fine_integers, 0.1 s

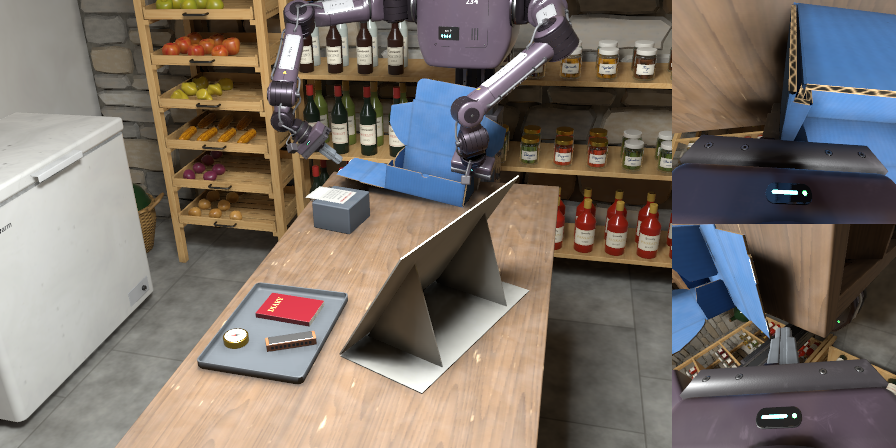R 388 -312 897, -30 68 -67, -2 -71 -71, 0. L 401 108 865, -52 -10 -85, -2 -99 13, 9. Base. Camera 2255 529 1694, -81 -37 -45, -39 92 -6
38822,-31242,89672,-23294,-1228,3653,0,40130,10842,86530,29085,-778,-8110,906,0,0,0

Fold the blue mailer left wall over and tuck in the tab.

38799,-28805,86947,-23140,-1259,3557,41,40205,10854,86356,28981,-791,-8258,464,-2,-12,1
